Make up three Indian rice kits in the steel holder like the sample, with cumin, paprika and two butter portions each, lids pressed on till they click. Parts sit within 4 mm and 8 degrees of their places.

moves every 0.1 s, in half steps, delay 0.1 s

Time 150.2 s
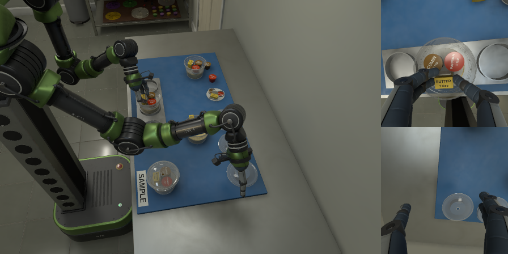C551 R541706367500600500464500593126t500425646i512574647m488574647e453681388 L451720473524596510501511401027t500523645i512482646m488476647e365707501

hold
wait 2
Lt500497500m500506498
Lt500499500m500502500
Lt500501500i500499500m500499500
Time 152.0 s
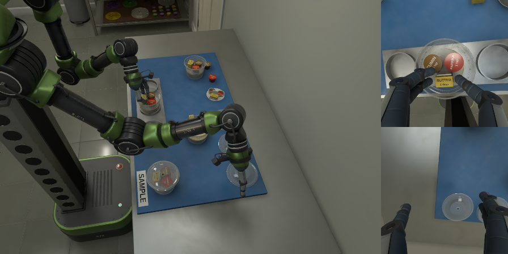C551 R541706367500600500464500593126t500425646i512574647m488574647e453681388 L452718473524597510501510400039t500528645i512474647m488470647e365707501

L539432545493490488500
L567440574488484483500i500499500
L591450598486476482500
L605458614487474485500
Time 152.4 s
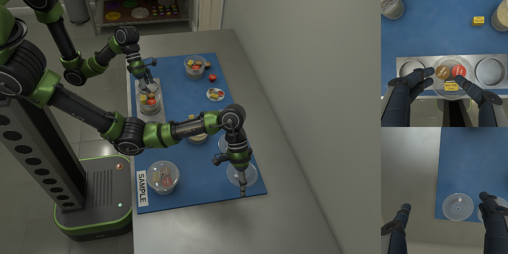C551 R541706367500600500464500593126t500425646i512574647m488574647e453681388 L459707481530595507507505400039t500528645i512473646m488471647e372707500

L612468619491472491500
L615474623492470498500
L615480623492470507500
L616484624491468514500
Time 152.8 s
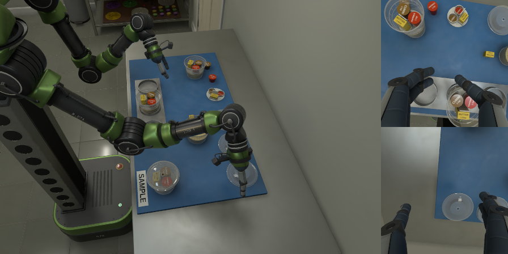C551 R541706367500600500464500593126t500425646i512574647m488574647e453681388 L477702499532594506523499403039t500528645i512473646m488471647e387706502

L616492624491468518500t500501500
L619498623492468521500
L617506622492470523500
L617514622491470524500
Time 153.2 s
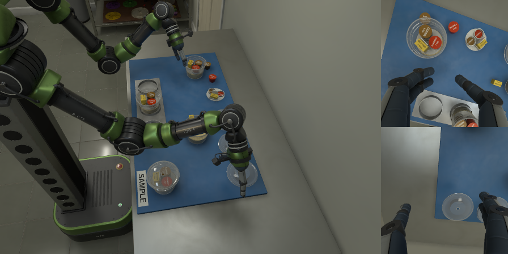C551 R541706367500600500464500593126t500425646i512574647m488574647e453681388 L496701519521598506539497408040t500529645i512473646m488471647e407699511

L615526621491470524500
L613540617492470523500
L605560610493470519500
L595580598495474515500
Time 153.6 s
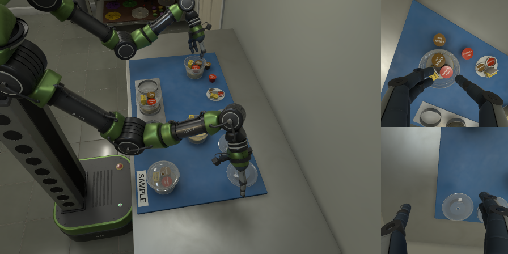C551 R541706367500600500464500593126t500425646i512574647m488574647e453681388 L515706539506600502554498416040t500529645i512473646m488471647e425686522

L572594576498480510500
L549600552499486506500
L523584526
L509562509
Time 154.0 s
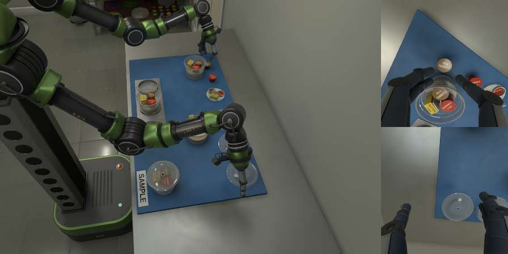C551 R541706367500600500464500593126t500425646i512574647m488574647e453681388 L527720551499600500564500423040t500529645i512473646m488471647e436672530

L502536501
L499518497
hold
L496504498
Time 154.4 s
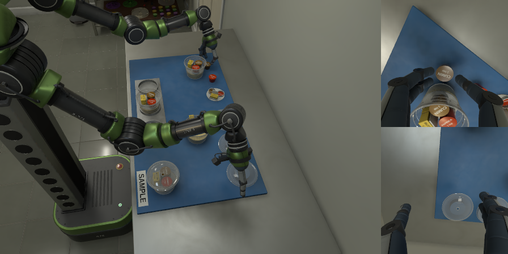C551 R541706367500600500464500593126t500425646i512574647m488574647e453681388 L528727552499600500564501423040t500529645i512473646m488471647e437671530

hold
L498500499
L498498499
hold
hold
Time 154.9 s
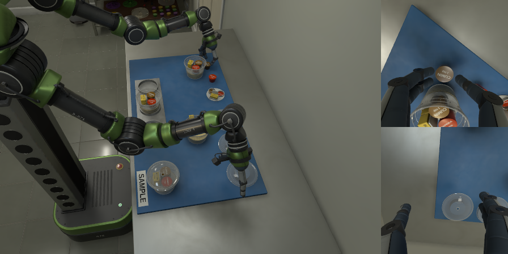C551 R541706367500600500464500593126t500425646i512574647m488574647e453681388 L528727552500600501564501423040t500529645i512473646m488471647e437671530

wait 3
L496496498
hold
hold
L496498498
hold
hold
L495500497498500499500t500502500i500497500m500498499
L493506497
L493516497t500502500m500498500
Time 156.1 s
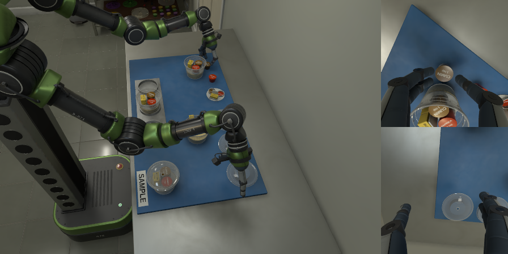C551 R541706367500600500464500593126t500425646i512574647m488574647e453681388 L528727552500600500564501423041t500530645i512472646m488471647e437671530

L495524497
L496528498
L498526499
L498518499
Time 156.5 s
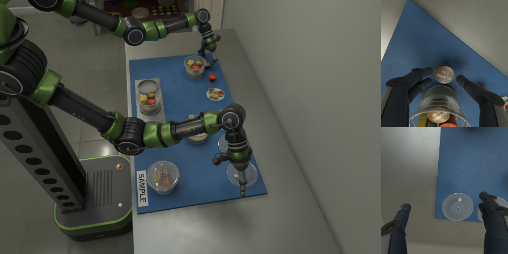C551 R541706367500600500464500593126t500425646i512574647m488574647e453681388 L527731551500600500564500423045t500531645i512470646m488469647e436672530

L498512499
hold
hold
hold
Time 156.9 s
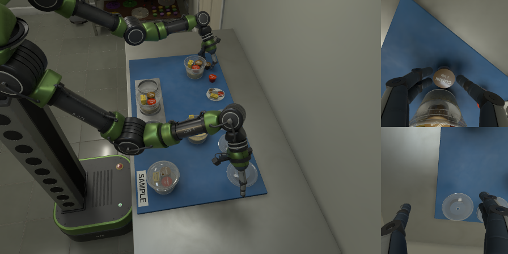C551 R541706367500600500464500593126t500425646i512574647m488574647e453681388 L527733551500600500564500423045t500531645i512470646m488469647e436672530

hold
Lt500495500i500505500m500505500
hold
Lm500505500
Lt500495500i500505500m500505500
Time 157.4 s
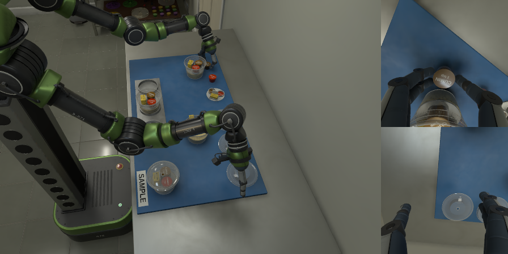C551 R541706367500600500464500593126t500425646i512574647m488574647e453681388 L527734551500600500564500423037t500527645i512474646m488473647e436672530

Lt500495500i500505500m500505500
Lt500499500i500501500m500501500
Lt500496499i500503499m500503499
Lt500493497i500505498m500505498
Lt500492497i500506498m500506498
L496496498t500491497i500507498m500507498
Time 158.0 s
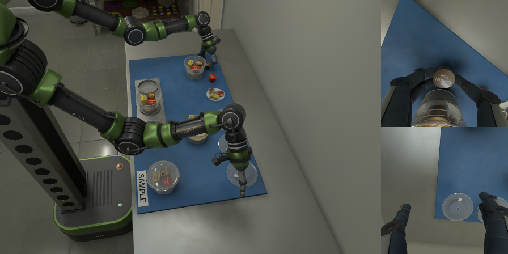C551 R541706367500600500464500593126t500425646i512574647m488574647e453681388 L527734551500600500564500423033t500525645i512475647m488476647e436672530

L496484498t500492498
L496462498i500508498
L497426496
L499384493500498500500
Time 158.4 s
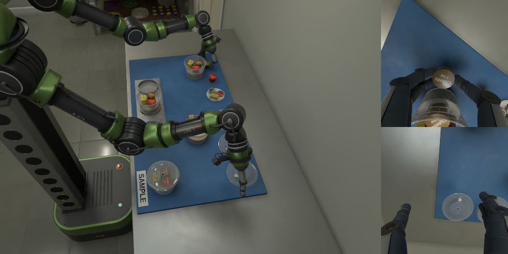C551 R541706367500600500464500593126t500425646i512574647m488574647e453681388 L527732551500600500564500423032t500524645i512475646m488476646e436672530

L500352482500494500500
L501336465500488500500
L502346435500480500500
L506374399500470500500
